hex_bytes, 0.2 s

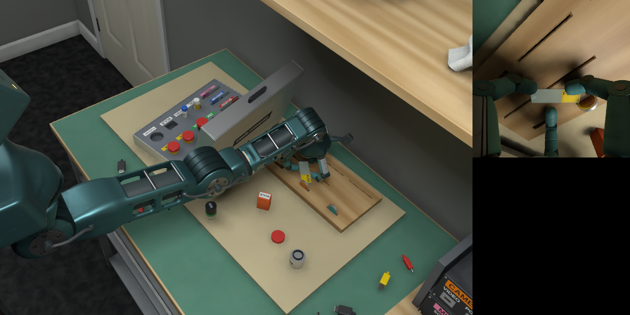R 208 1013 863, 0 100 -1, -47 0 -88, 44, tips 0 -31 137, 26 15 136, -26 15 136. Base. Camera 1900, 1 75 67, 100 -1 0

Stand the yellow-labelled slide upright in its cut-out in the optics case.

7FD80181E800800800B33800800800800800800800800800800800800
